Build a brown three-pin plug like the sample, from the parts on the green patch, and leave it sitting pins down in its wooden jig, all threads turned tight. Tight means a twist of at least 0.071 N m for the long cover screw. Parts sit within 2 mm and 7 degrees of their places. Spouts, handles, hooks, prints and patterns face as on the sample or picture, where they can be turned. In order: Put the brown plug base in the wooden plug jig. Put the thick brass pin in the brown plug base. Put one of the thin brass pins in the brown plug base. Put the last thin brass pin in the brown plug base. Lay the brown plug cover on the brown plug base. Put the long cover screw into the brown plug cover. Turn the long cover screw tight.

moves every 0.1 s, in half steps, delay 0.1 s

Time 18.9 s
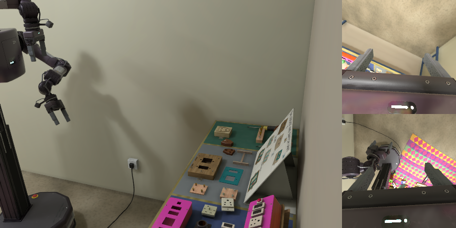C522 R337564612500600500497500400110e262498585 L338661637542585469511529595110e311605736

L479506498482448511500e436560502
L491496505475440515500e436552508
L502492516472432518500e437546512
L511494532473426522500e435542512
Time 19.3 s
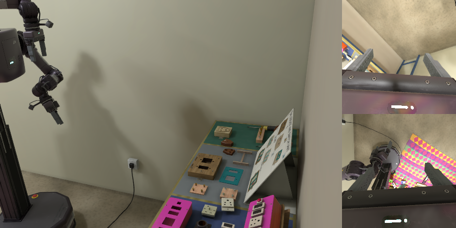C522 R337564612500600500497500400110e262498585 L335661638545585475468542585110e296620735

L512500549476424524500e433536513
L508512564480424524500e435532514
L500520573484426525500e437526512
L490526576489432528500e436522510
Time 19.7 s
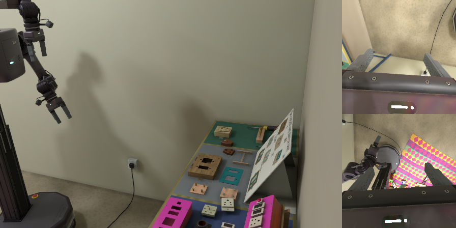C522 R337564612500600500497500400110e263498585 L337663651540590485420542543110e281628738

L482530574493436527500
L475532574495440526500
L470530569497446526500
L466530564498452523500
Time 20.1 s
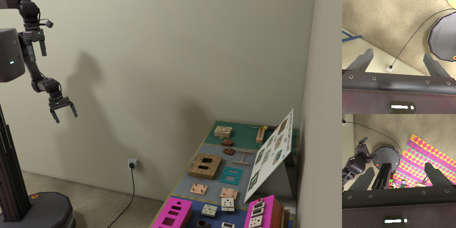C522 R337564612500600500497500400110e263498585 L333669668524597495403524497110e267632740

L464528556500458521500
L466524549500464521500
L468518540501468518500e472502498
L471516531502474514500e484502501
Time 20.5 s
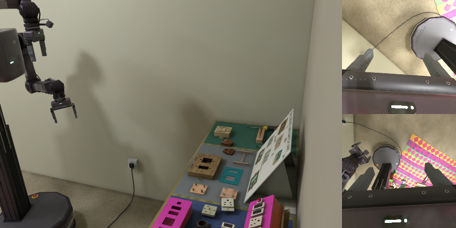C522 R337564612500600500497500400110e263498585 L326675680508600499406507466110e256634741

L477512523501480510500e485502498
L482508518500486508500e488500495
L488504510501492504500e494500493
Le500500492
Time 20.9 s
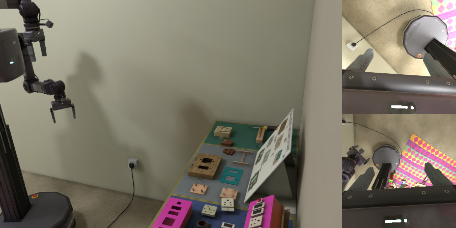C522 R337564612500600500497500400110e263498585 L322677686500600500412500453110e252634743

hold
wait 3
L497500497
L495500495
hold
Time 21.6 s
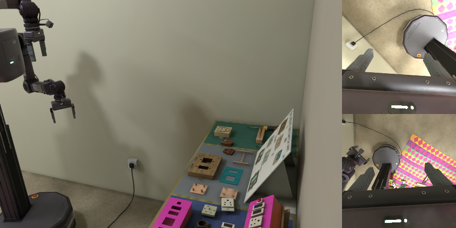C522 R337564612500600500497500400110e263498585 L321677686500600500412500453110e252634743

hold
hold
B501500500
B503500500
L499500498 B506499499
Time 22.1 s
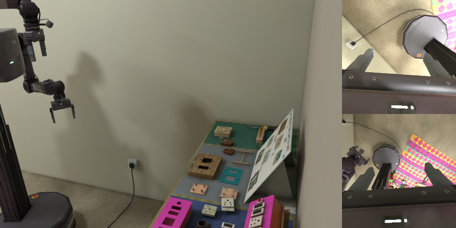C522 R337564612500600500497500400110e263498585 L321677686500600500412500453110e252634743

B510499499
B513499499
B515499499
B517498499
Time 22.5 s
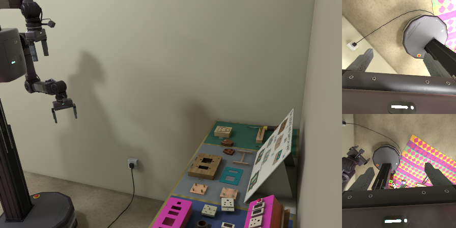C522 R340564611500600500497500400110e267498584 L325677685500600500412500453110e256634742

B520498499
B522498499
B525497498
B527496498
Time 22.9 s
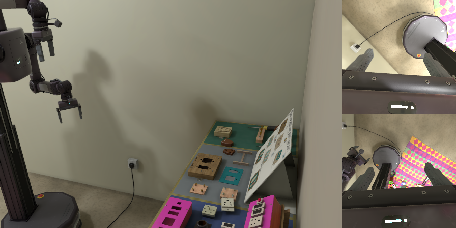C522 R349564609500600500496500400110e275498584 L334677683500600500412500453110e265634742

B530496498
B532497498
B535498497
B538498497
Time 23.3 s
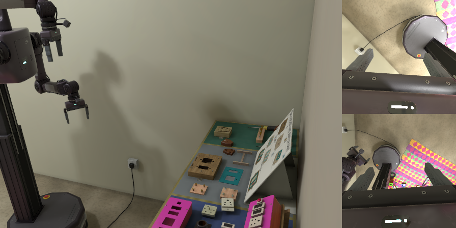C522 R361564606500600500496500400110e289497582 L346677680500600500411500454110e278634738

B540497497
B541496497
B542496497
B544496497
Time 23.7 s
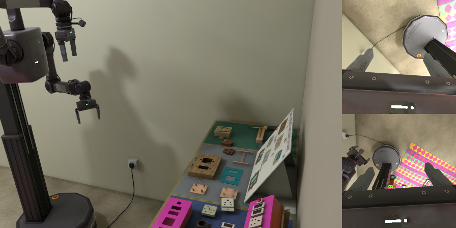C522 R378564604500600500495500400110e306497580 L365677678500600500411500455110e296634736

B546496497
B548495497
B549495497
B551495496
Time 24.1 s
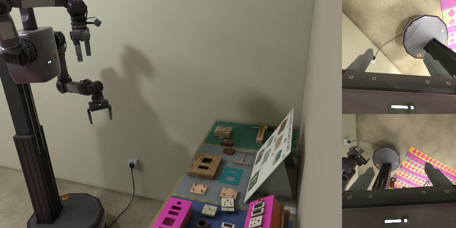C522 R397564599500600500494500400110e325497577 L384677673500600500410500456110e317634733

B552496496
B553495496
B553495496
B554495496
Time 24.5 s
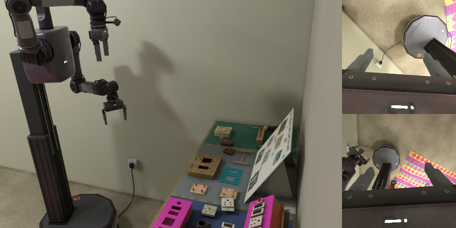C522 R420565594500600500493500400110e347497573 L408677669500600500410500457110e341634729

B554495496
B555495496
B556495496
B556494496
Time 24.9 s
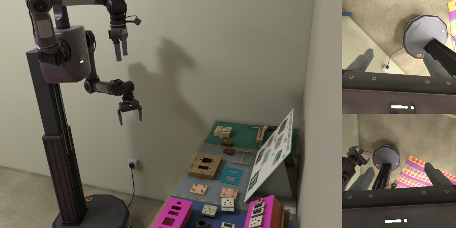C522 R443564589500600500491500400110e370497568 L432677663500600500409500458110e366634724

B556494496
B556495496
B555495496
B554495497
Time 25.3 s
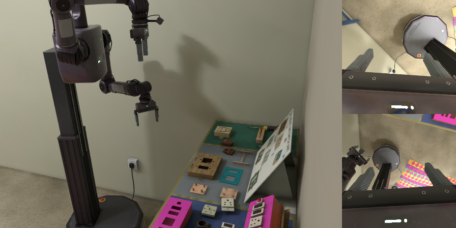C522 R467565583500600500490500400110e393497563 L457677658500600500409500459110e391634719

B554495497
B554495496
B553495496
B552495496
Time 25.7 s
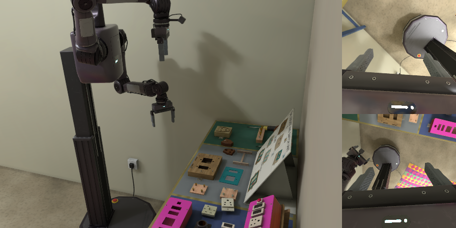C522 R490564577500600500489500401110e416497558 L480677652500600500408500460110e416634715

B551495496
B550495496
B549496497
B547496497
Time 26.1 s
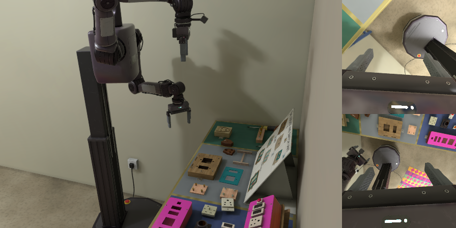C522 R511565571500600500488500401110e437497553 L503677646500600500408500461110e439634709

B545496497
B543496497
B542496497
B540496497
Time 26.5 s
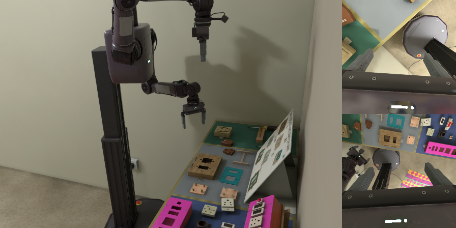C522 R531565566500600500487500401110e456497548 L523677641500600500408500462110e459634705

B538496497
B535497497
B533497498
B531497498
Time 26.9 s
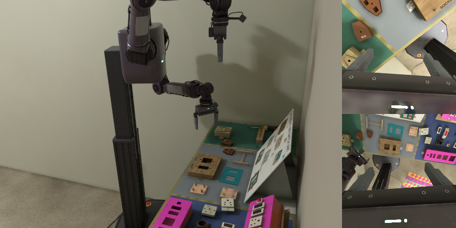C522 R547565561500600500486500401110e472497544 L539677636500600500407500463110e477634701

B529497498
B526498498
B524498498
B521498499
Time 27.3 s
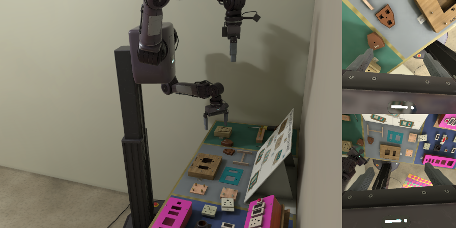C522 R559565557500600500485500401110e484497541 L552677633500600500407500463110e490634698

B519498499
B516498499
B513499499
B510499499
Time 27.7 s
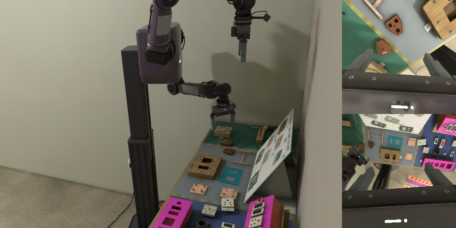C522 R567565555500600500485500401110e492497539 L560677630500600500407500464110e498634695

B507499499
B505500500
hold
hold
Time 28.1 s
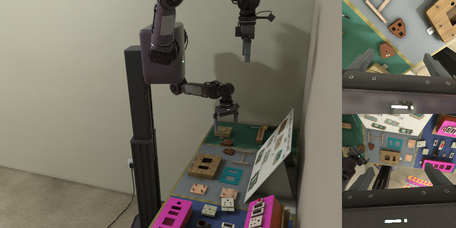C522 R570565554500600500485500401110e495497538 L564677629500600500407500464110e502634695

hold
hold
hold
hold
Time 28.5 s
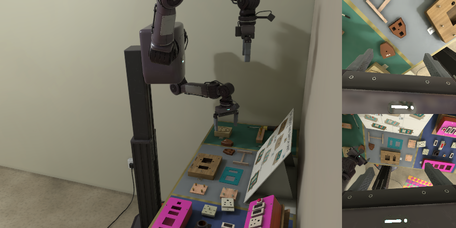C522 R570564554500600500485500401110e496497538 L564677629500600500407500464110e502634695

hold
hold
hold
E501501
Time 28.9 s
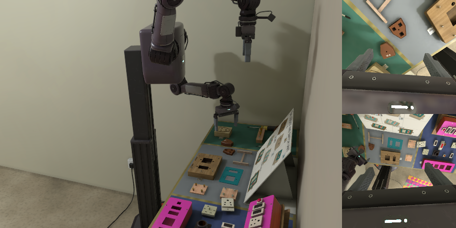C522 R570565554500600500485500401110e496497538 L564677629500600500407500464110e502634694

E515516
E540545
E570578
E593602
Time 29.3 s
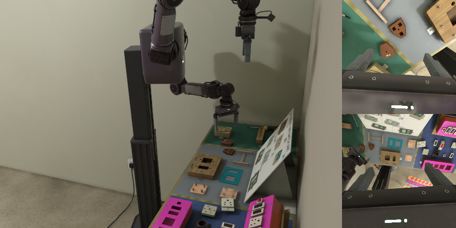C522 R570564554500600500485500401110e496497538 L564677629500600500407500464110e502634695

E601611
E592601
E566573
hold
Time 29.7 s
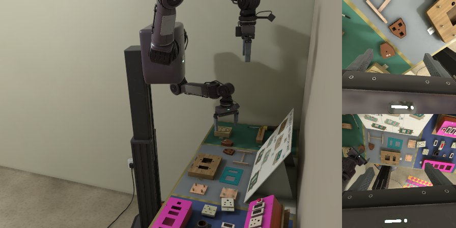C522 R570565554500600500485500401110e496497538 L564677629500600500407500464110e502634695

hold
hold
hold
hold
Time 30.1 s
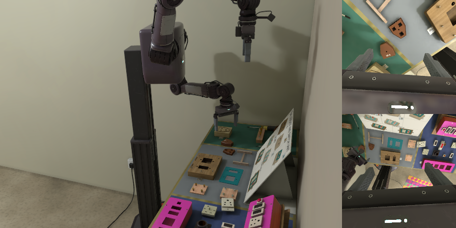C522 R570565554500600500485500401110e496497538 L564677629500600500407500464110e502634695

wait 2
L503514496500488500460
L509532487500474500460
L514552478500458500460
L520566473498444500500
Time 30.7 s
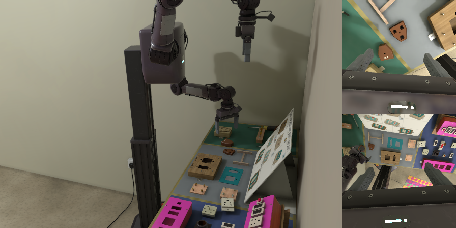C522 R570564554500600500485500401110e496497538 L565682627500600500413500451110e503634693

L520574473498438500460e516498448
L516574479500440498471e511494433
L509560487500456498500e500492439
L503544495500474498500e494494460
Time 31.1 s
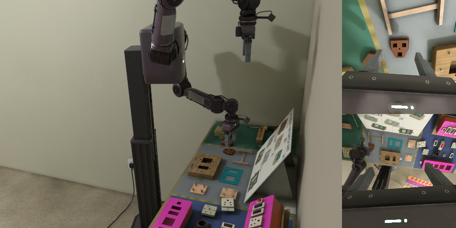C522 R570565554500600500485500401110e496497538 L570699621500600500442500418063e506633682

L500526500500488498500e495498483
L500512502e499500496
hold
L499500504
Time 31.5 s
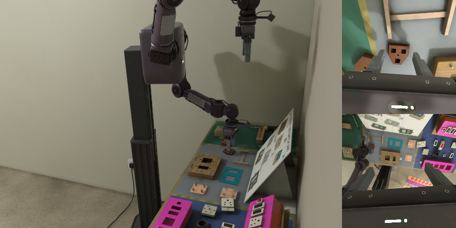C522 R570564554500600500485500401110e496497538 L570704621500600500449501414060e505633677

hold
hold
hold
hold
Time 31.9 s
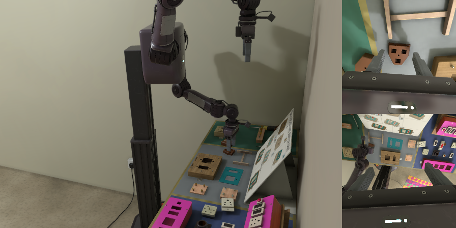C522 R570565554500600500485500401110e496497538 L570704621500600500449501414060e505633677

L499498504
L499498506
hold
hold
hold
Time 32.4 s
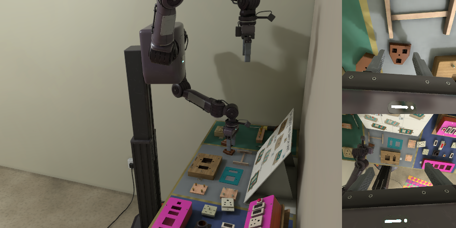C522 R570564554500600500485500401110e496497538 L570704621500600500449501414060e505633678

hold
Le503500505
hold
L499502504e503500507
L498516502498500502500e500500498
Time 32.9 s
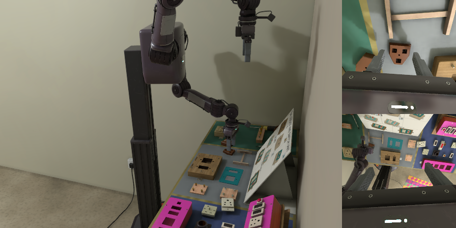C522 R570564554500600500485500401110e496497538 L570704621500600500449501414060e505633679

L496526501
L496526499
L498520500500500500480
hold
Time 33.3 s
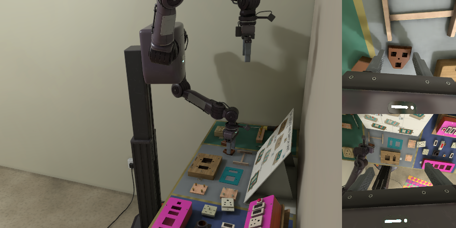C522 R570565554500600500485500401110e496497538 L570709621500600500449500414060e504633678

hold
hold
hold
hold
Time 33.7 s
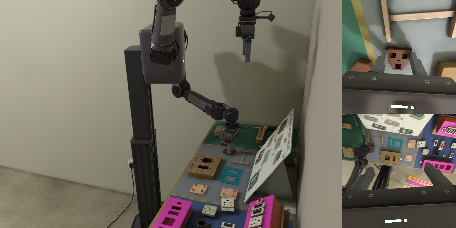C522 R570564554500600500485500401110e496497538 L570710621500600500449500414047e504633677

L498494502
L498476502
L499460506500504500490
L498452510500520500500e505502515
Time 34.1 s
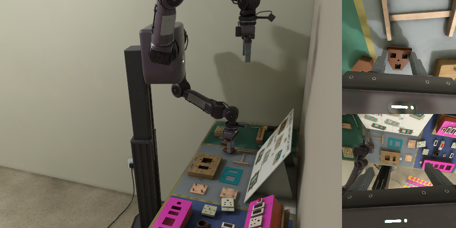C522 R570565554500600500485500401110e496497538 L570706621500600500449500414047e504633678

L497450516500540500500e507502518
L497454526500554500500e504504529
L497464536500564500500
L495474544500566500500
